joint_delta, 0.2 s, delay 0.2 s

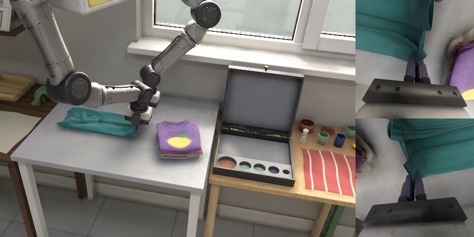R joints -44 28 -35 97 -9 -41 -62, -23 -212 49, 8 9 -99, 93 35 10, 7. L joints -13 -1 -92 68 -20 -70 29, -66 -100 50, 10 -2 -99, -93 -36 -9, 5. Torso joints 728. Base. Camera -790 835 895, 42 -72 -56, -85 -53 4

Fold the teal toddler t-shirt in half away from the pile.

R468517517593496453493501 L509531489610497412479502 B500500500
